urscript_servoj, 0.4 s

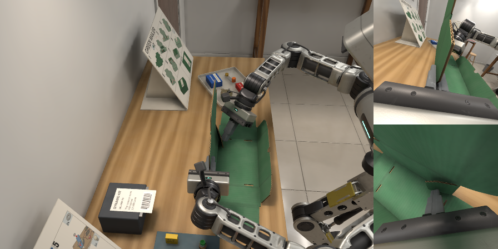R joints 93 42 -87 105 -99 62 23, 518 -78 897, 42 39 -82, 68 -73 0, 0. L joints 66 35 -51 65 -41 73 -74, 558 99 960, 0 -99 -15, -100 0 1, 2. Torso joints 275. Base. Camera 523 795 1688, 11 -76 -64, -99 -12 -3
servoj([1.6302, 0.7347, -1.5154, 1.8364, -1.7318, 1.0834, 0.4064]) # right
rq_move(255) # right
servoj([1.1605, 0.6188, -0.8954, 1.1271, -0.7235, 1.2804, -1.2868]) # left
rq_move(249) # left
set_torso([0.275])
set_base([0.000, 0.000, 0.0000])

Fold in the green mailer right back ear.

servoj([1.6531, 1.0257, -1.4318, 2.0060, -1.5318, 1.1453, 0.1554]) # right
rq_move(254) # right
servoj([1.1613, 0.6192, -0.8978, 1.1280, -0.7282, 1.2807, -1.2888]) # left
rq_move(255) # left
set_base([0.000, 0.000, -0.0002])
